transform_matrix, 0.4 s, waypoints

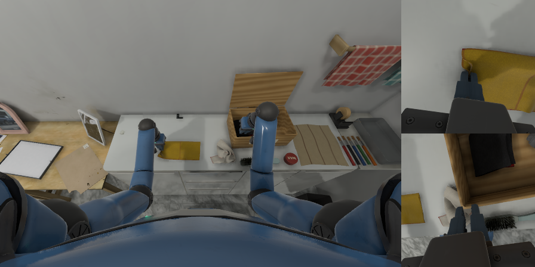R 515 -213 194, 27 11 -96, 3 -99 -11, 13. L 509 234 18, 0 -8 -100, -2 -100 8, 2. Base. Head 0 58. Camera 98 -1 832, 53 0 -85, 0 -100 0
right matrix: 0.962 0.029 0.271 0.515 -0.002 -0.994 0.112 -0.213 0.272 -0.108 -0.956 0.194; gripper: 0.013
left matrix: 1.000 -0.020 0.004 0.509 -0.020 -0.997 -0.076 0.234 0.005 0.076 -0.997 0.018; gripper: 0.002
base: 0.000 0.000 0.000
head: 0.002 1.011

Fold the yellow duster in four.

right matrix: 0.963 0.029 0.270 0.516 -0.001 -0.994 0.111 -0.212 0.271 -0.108 -0.956 0.194
left matrix: 0.999 -0.032 0.015 0.507 -0.031 -0.998 -0.061 0.229 0.017 0.060 -0.998 0.027; gripper: 0.000
